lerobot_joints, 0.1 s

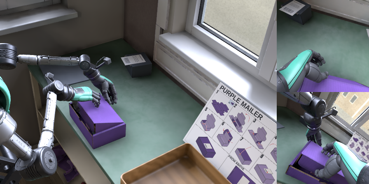R joints 27 14 -57 103 -16 -74 65, 478 34 113, 24 8 -97, 97 -4 24, 62, tips 15 5 124, 21 81 125, 4 83 125, -12 79 121, -28 79 109. L joints 46 16 -45 59 47 -54 69, 613 53 60, -9 -71 -70, -79 -39 48, 29, tips 15 -25 124, 21 -69 126, 4 -70 125, -12 -70 122, -28 -72 109. Torso joints 292. Base. Camera -32 -1057 1141, 45 64 -62, 83 -55 5
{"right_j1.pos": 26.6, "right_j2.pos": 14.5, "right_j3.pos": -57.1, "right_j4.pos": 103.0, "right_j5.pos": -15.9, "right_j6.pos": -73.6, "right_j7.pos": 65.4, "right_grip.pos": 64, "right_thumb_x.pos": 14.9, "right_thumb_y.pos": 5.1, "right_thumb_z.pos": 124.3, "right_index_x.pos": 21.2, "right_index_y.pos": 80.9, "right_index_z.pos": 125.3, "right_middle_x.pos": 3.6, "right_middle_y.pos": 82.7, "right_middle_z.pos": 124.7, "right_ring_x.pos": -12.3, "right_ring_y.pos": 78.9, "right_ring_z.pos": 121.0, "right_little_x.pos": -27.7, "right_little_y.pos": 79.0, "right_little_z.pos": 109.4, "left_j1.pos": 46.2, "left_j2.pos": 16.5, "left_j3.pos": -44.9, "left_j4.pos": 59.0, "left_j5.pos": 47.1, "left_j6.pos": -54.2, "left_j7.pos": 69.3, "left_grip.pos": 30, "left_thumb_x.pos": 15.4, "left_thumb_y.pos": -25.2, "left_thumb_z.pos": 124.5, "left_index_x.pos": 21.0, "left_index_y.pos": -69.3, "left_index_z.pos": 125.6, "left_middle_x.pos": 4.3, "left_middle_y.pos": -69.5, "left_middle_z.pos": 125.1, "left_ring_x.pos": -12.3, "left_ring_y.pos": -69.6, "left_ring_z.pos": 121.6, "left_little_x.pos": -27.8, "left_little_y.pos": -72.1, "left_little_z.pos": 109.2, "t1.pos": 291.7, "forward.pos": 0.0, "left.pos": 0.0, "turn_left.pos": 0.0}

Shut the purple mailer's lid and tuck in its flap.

{"right_j1.pos": 26.7, "right_j2.pos": 14.3, "right_j3.pos": -56.7, "right_j4.pos": 102.3, "right_j5.pos": -14.7, "right_j6.pos": -73.3, "right_j7.pos": 65.2, "right_grip.pos": 47, "right_thumb_x.pos": 15.0, "right_thumb_y.pos": 16.7, "right_thumb_z.pos": 124.3, "right_index_x.pos": 21.2, "right_index_y.pos": 78.6, "right_index_z.pos": 125.3, "right_middle_x.pos": 4.5, "right_middle_y.pos": 80.6, "right_middle_z.pos": 125.0, "right_ring_x.pos": -12.4, "right_ring_y.pos": 77.1, "right_ring_z.pos": 121.2, "right_little_x.pos": -27.7, "right_little_y.pos": 78.9, "right_little_z.pos": 109.4, "left_j1.pos": 46.1, "left_j2.pos": 16.5, "left_j3.pos": -44.9, "left_j4.pos": 59.0, "left_j5.pos": 47.1, "left_j6.pos": -54.2, "left_j7.pos": 69.2, "left_grip.pos": 36, "left_thumb_x.pos": 12.4, "left_thumb_y.pos": -20.5, "left_thumb_z.pos": 124.6, "left_index_x.pos": 21.0, "left_index_y.pos": -69.3, "left_index_z.pos": 125.6, "left_middle_x.pos": 4.3, "left_middle_y.pos": -69.2, "left_middle_z.pos": 125.1, "left_ring_x.pos": -12.3, "left_ring_y.pos": -69.6, "left_ring_z.pos": 121.5, "left_little_x.pos": -27.8, "left_little_y.pos": -72.3, "left_little_z.pos": 109.2, "t1.pos": 291.5, "forward.pos": 0.1, "left.pos": 0.0, "turn_left.pos": 0.0}
